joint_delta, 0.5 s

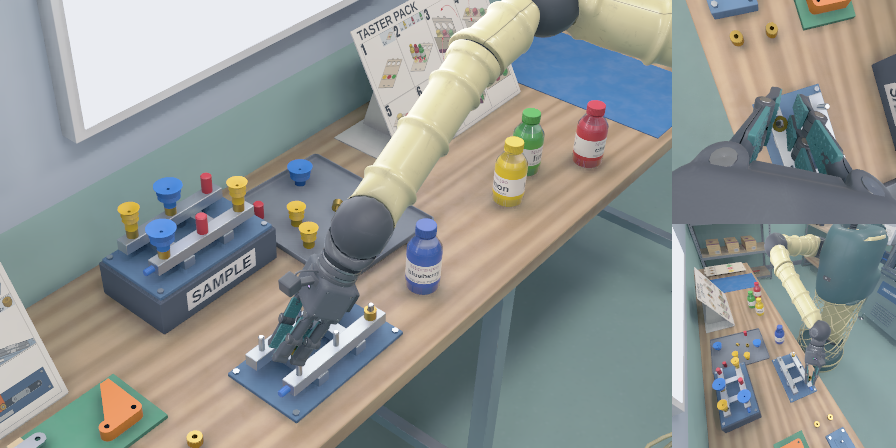R joints 106 -10 63 78 89 47 53, 769 393 912, 37 29 -88, 63 -78 1, 19. Torso joints 624. Camera 267 1372 1996, 32 -72 -61, -92 -40 0

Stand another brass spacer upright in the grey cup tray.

R486495487497484488512481
